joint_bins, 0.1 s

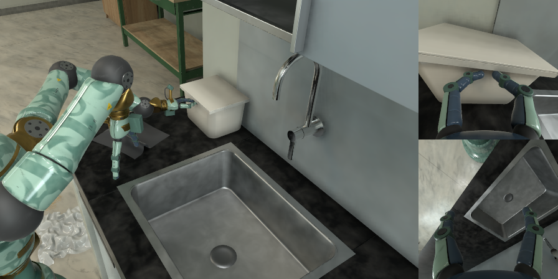R joints 127 2 -74 67 115 -116 -15, 353 59 467, 0 0 -100, 0 100 0, 83, tips 0 -50 96, 0 49 97. L joints 63 111 -85 105 -26 -35 -130, 339 589 279, 79 60 -13, 61 -78 16, 9, tips 0 10 94, 0 -10 93. Torso joints 334. Camera 628 -431 912, -18 78 -60, 97 22 0

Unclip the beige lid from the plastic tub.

128 128 128 128 128 128 128 255 128 128 128 128 128 128 133 128 124 128 123 129 140 70 128 133 130 128 122 130 128
